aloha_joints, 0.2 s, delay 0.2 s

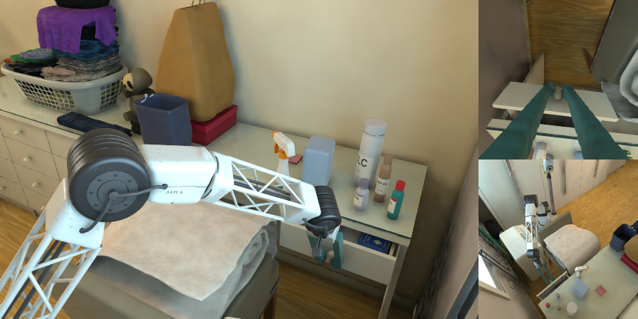R joints 15 34 87 30 37 -58, 1121 -162 40, 48 18 -86, -36 93 0, 27. Torso joints 182. Camera 319 -671 957, 54 67 -51, 77 -63 0
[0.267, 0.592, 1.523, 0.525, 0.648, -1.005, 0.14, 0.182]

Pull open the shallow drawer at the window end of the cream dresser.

[0.329, 0.507, 1.680, 0.591, 0.620, -1.133, 0.00, 0.182]
